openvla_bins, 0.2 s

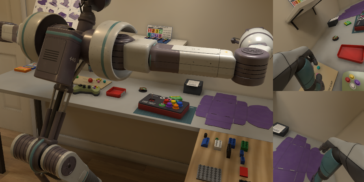R 607 -91 1545, -5 93 36, 61 -26 75, 119, tips 21 -14 152, 30 130 154, 6 130 155. L -276 -136 2014, -4 93 36, -84 16 -52, 22, tips 24 -29 133, 25 -87 135, 9 -55 93. Base. Camera 729, 5 -93 -36

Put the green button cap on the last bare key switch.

128 128 128 128 128 128 255 128 128 128 128 128 128 128 128 128 99 118 150 128 124 125 47 128 128 128 128 128 128 128 128 128 128 128 128
